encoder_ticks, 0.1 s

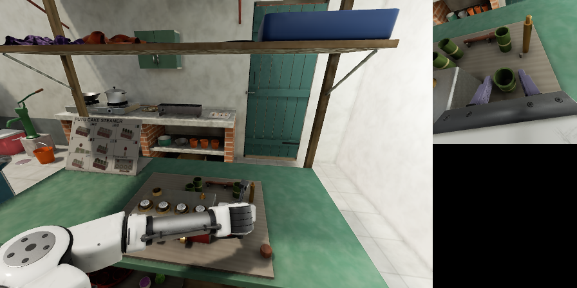R joints -82 101 94 133 -43 -65 97, 746 139 62, 76 21 -62, 26 -96 -1, 56. Torso joints 534. Base. Head 20 24. Camera 257 32 540, 86 31 -41, 34 -94 0
1119,3194,3113,3565,1557,1305,3156,56,534,0,0,2048,2277,2323

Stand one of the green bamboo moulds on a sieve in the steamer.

1121,3191,3117,3562,1562,1306,3156,56,534,0,0,2048,2277,2323
